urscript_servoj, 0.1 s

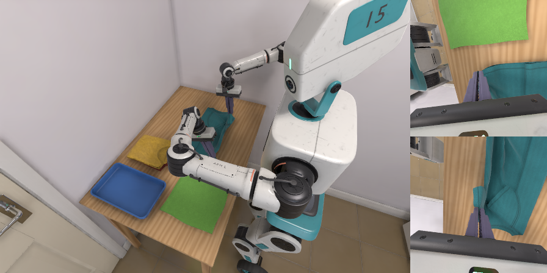R joints 99 62 -109 104 -83 85 -54, 406 -331 888, -16 -2 -99, 99 7 -16, 4. L joints 85 5 -103 74 111 -83 -20, 379 -26 848, -39 -3 -92, 92 7 -39, 3. Torso joints 363. Base. Camera 126 543 1662, 31 -60 -74, -90 -45 -1
servoj([1.7257, 1.0787, -1.9079, 1.8115, -1.4545, 1.4887, -0.9353]) # right
rq_move(246) # right
servoj([1.4917, 0.0814, -1.7957, 1.2876, 1.9456, -1.4531, -0.3533]) # left
rq_move(248) # left
set_torso([0.363])
set_base([0.000, 0.000, 0.0000])

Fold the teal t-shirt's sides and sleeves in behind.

servoj([1.7092, 1.0251, -1.9054, 1.7291, -1.4155, 1.5203, -0.9692]) # right
rq_move(242) # right
servoj([1.4419, 0.0303, -1.7725, 1.1064, 2.0149, -1.5555, -0.4680]) # left
rq_move(244) # left
